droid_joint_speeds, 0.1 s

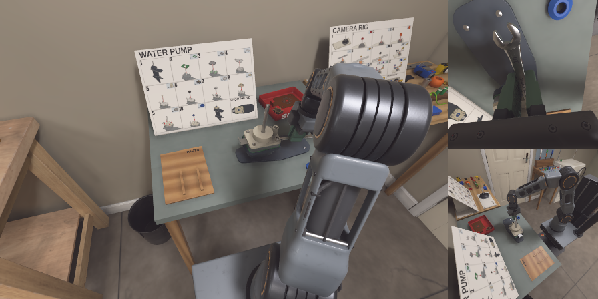R joints 31 17 103 8 63 -117, 438 -199 94, 2 14 -99, -99 14 -1, 10. Torso joints 424. Base. Head -14 49. Camera 16 147 590, 64 -16 -75, -25 -97 0

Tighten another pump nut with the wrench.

[0.04, -0.31, 0.42, 0.05, -0.30, 1.05, 1.00, 0.000, 0.000, 0.000, 0.00, 0.00, 0.00]
